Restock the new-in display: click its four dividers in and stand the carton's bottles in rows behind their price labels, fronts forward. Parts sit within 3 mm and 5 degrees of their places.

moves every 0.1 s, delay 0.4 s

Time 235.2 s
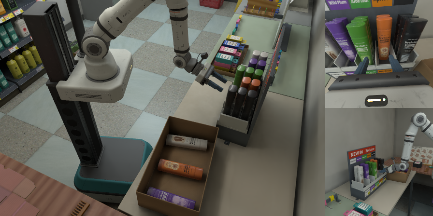C545 R570687465581543460457497410061e499571488

R479511459507499519500
R478510459507499519500
R476509458507498519500
R475509457508498518500
R474508457508498518500
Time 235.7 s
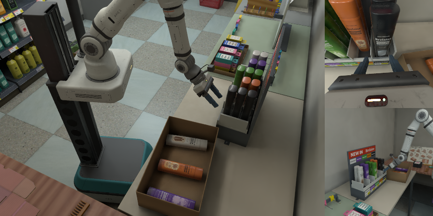C545 R561693445563571468460494409061e490564472

R471508456507498518500
R469506455507498518500
R467505454508498518500
R466504454508498519500
R466504456508498519500
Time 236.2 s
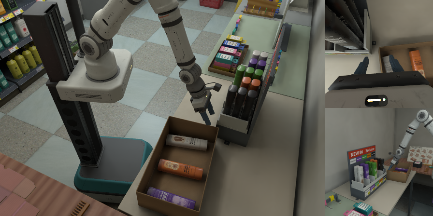C545 R548697422536591480466493406061e485565457

R465505457508498518500
R465507459508498517500
R469512465507499515500
R475517473505499513500
R484524483503499508500
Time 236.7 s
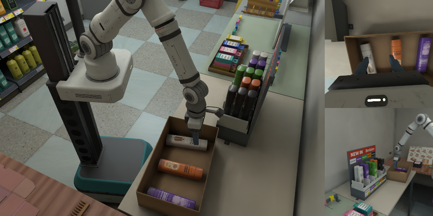C545 R531700399506600494471496404061e482572441

R491527491502500505500
R496524497
R499518500
R500510501
hold
